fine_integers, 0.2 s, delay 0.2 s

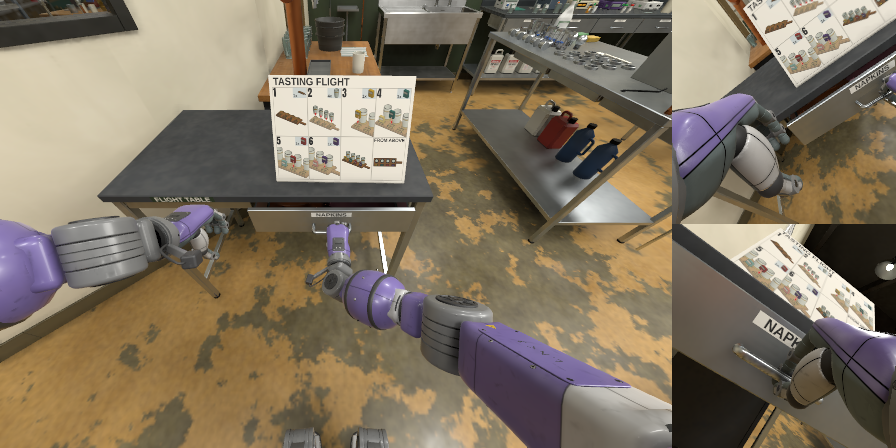R 619 6 743, 77 0 -64, 64 0 77, 0, tips 15 40 123, 21 48 125, 5 45 122, -12 47 120. L 436 253 938, 17 0 -99, -99 0 -17, 44, tips 15 -17 124, 21 -76 125, 4 -76 126, -13 -76 121. Base. Head 0 50. Camera 156 0 1330, 64 0 -77, 0 -100 0
61866,613,74342,17026,17040,7980,0,1501,3951,12286,2074,4778,12452,510,4488,12191,-1200,4664,11988,43622,25275,93839,-21334,21296,-1855,4388,1518,-1735,12443,2107,-7606,12508,391,-7642,12568,-1258,-7635,12146,0,0,0,-11,8712

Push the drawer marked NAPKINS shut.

64077,596,74747,17035,17009,7977,0,2048,7302,10526,1914,2937,11512,505,4115,11974,-1172,4574,11954,43581,25288,93832,-21334,21299,-1863,4410,1513,-1690,12434,2104,-7611,12505,393,-7648,12565,-1256,-7651,12148,-12,-4,0,-20,8712
